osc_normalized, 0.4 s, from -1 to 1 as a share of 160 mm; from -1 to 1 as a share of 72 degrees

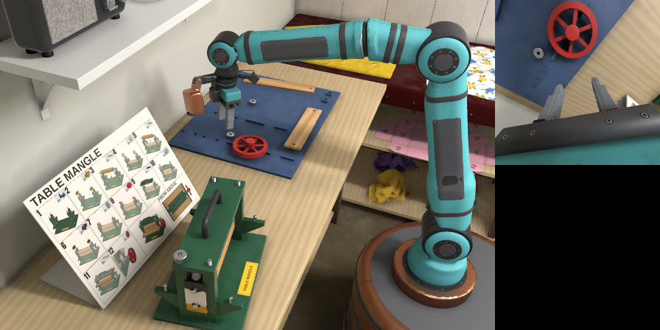R 759 52 146, 1 1 -100, -71 70 0, 48. Base. Camera 299 1205 934, 25 -75 -61, -94 -33 1

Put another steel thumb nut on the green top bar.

[0.110, -0.490, -0.312, 0.001, -0.002, 0.238, 0.13, 0.000, 0.000, 0.000]
